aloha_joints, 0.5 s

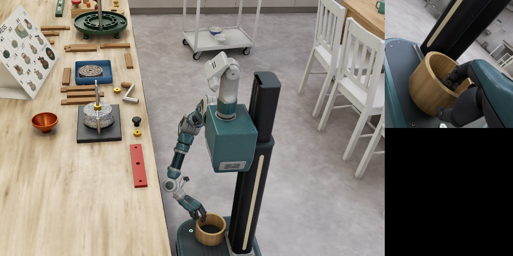R joints 10 45 -78 79 106 -61 -133, 86 -132 308, -29 26 -92, -66 64 39, 38, tips 15 20 125, 24 73 125, 6 74 125, -10 40 66, -21 39 59. Torso joints 450. Base. Camera 440 1370 1959, -15 -80 -58, -99 15 6
[0.178, 0.793, -1.355, 1.383, 1.857, -1.071, -2.315, 0.40, 0.015, 0.020, 0.125, 0.024, 0.073, 0.125, 0.006, 0.074, 0.125, -0.010, 0.040, 0.066, -0.021, 0.039, 0.059, 0.450, 0.000, 0.000, 0.000]

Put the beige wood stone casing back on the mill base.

[0.177, 0.786, -1.354, 1.369, 1.857, -1.072, -2.324, 0.33, 0.015, 0.026, 0.125, 0.024, 0.068, 0.125, 0.006, 0.069, 0.125, -0.010, 0.040, 0.066, -0.020, 0.039, 0.060, 0.450, 0.000, 0.000, 0.000]
